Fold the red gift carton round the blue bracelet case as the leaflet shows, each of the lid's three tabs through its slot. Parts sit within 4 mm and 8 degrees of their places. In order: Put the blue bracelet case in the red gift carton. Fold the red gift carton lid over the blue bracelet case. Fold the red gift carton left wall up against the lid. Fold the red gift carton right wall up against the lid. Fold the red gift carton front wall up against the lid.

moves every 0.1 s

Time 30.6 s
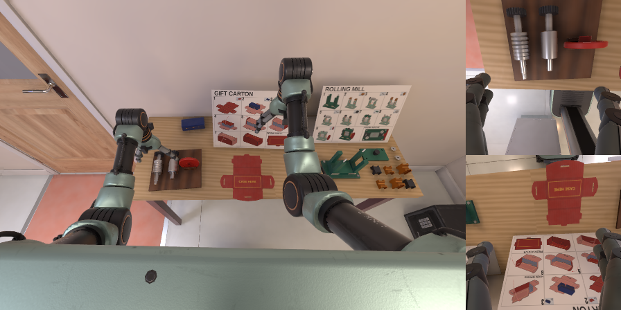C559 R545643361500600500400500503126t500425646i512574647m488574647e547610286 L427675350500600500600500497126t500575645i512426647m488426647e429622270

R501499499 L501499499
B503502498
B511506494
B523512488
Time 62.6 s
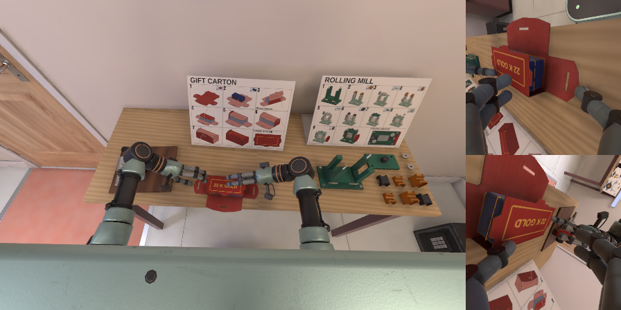C559 R507669322413549509452422461075t500456645i512548647m488548647e556630238 L469678326569572492428569508080t500549646i512453646m488452647e428628251

Rt500485500
Rt500485500
Rt500484499 L500500500
R501504500 L500504500
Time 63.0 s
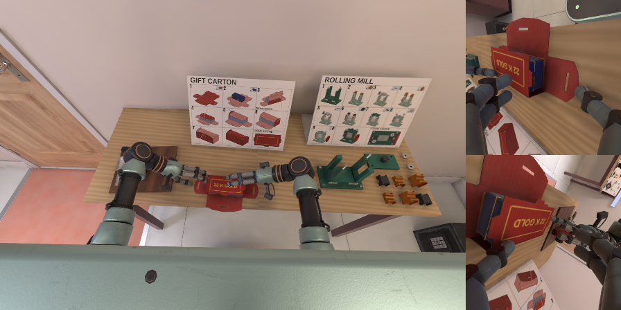C559 R507669322413549509452422461076t500455645i512548647m488548647e556630239 L469678326569572493428569508080t500549646i512453646m488452647e428628252

Rt500484499 L500507499
R501504501t500483499 L503505499
R501504501 L507502499
Rt500482499 L509501498
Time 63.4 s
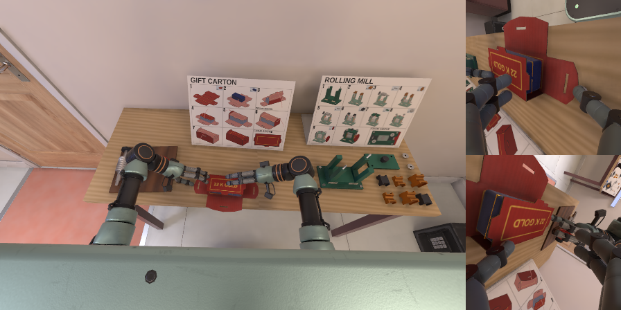C559 R507669323413549509452422461076t500454645i512548647m488548647e556630240 L470680326569572493428569508078t500547646i512453646m488452647e430628252

L509500498t500503500
Rt500482498 L506497499
Rt500482498 L504494499t500502500
Rt500482498 L504490499
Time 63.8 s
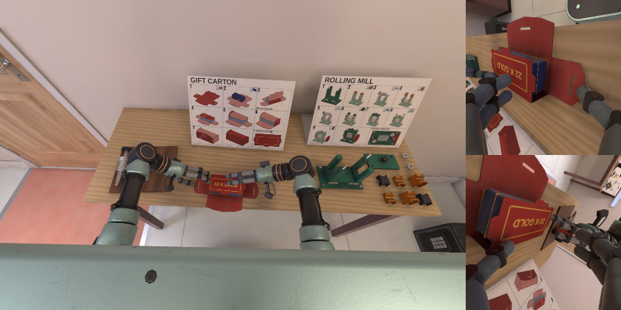C559 R507669323413549509452422461077t500454645i512548647m488548647e556630239 L472678326568573493428569507083t500552645i512453646m488452647e431629251

Rt500481498 L504486499
L506483499500500498500t500497500
Rt500481498 L508482499500500497500t500496500
Rt500481498 L511483498500500496500t500494500
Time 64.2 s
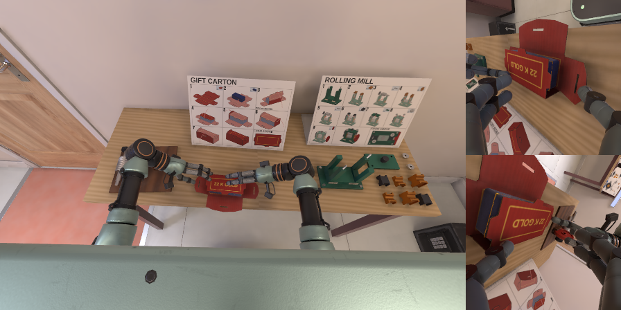C559 R507668323413549509452422461077t500453645i512548647m488548647e556630240 L474671326570571493429570508084t500553645i512453646m488452647e431629251

Rt500481498 L514485498500500496500t500494501
R501506499t500481498 L516488498499500496500t500493501
L518491498499500496500t500493501
Rt500481498 L519494498499501495500t500495501
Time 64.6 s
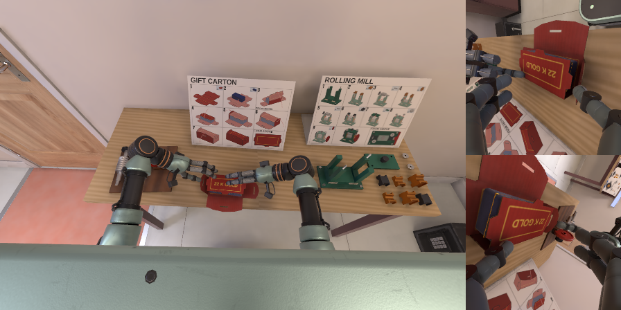C559 R507668324413549509452422460078t500453645i512548647m488548647e556630240 L479666325572569493431572507078t500547645i512453646m488452647e434629251

L518496498
L514498499499500496500t500502500
L510500499500500496500t500504500
Rt500480498 L507500499t500504500
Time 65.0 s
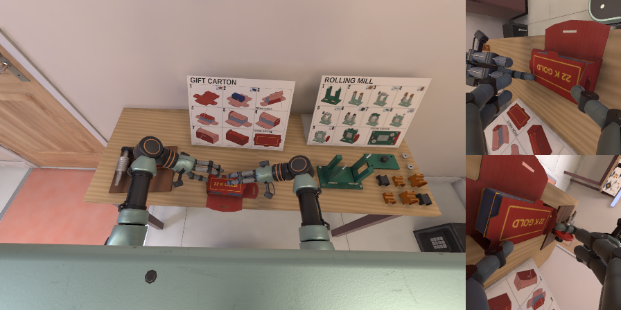C559 R507668324413549509452422460078t500453645i512548647m488548647e556630240 L484665324576565492435576508076t500545646i512453646m488452647e438630250

L505500499t500505500
L504498500t500504500
L504495500t500504500
L503492500t500503500
